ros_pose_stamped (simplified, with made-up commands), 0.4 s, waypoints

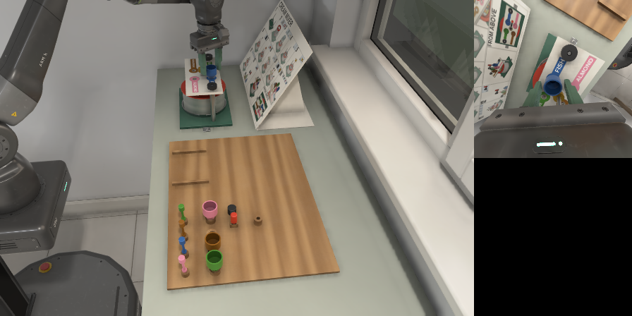R 602 361 162, 0 0 -100, -87 -50 0, 45. Base. Camera 541 -761 773, 10 74 -66, 99 -12 0
pose: {position: {x: 0.6020, y: 0.3605, z: 0.1624}, orientation: {x: 0.865, y: -0.502, z: 0.001, w: 0.002}}
gripper: {position: 0.0451}
base: {forward: 0.0000, left: 0.0000, turn_left: 0.000}

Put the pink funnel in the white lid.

pose: {position: {x: 0.6012, y: 0.3610, z: 0.1791}, orientation: {x: 0.865, y: -0.502, z: 0.001, w: 0.001}}
gripper: {position: 0.0501}
base: {forward: -0.0001, left: 0.0000, turn_left: 0.000}
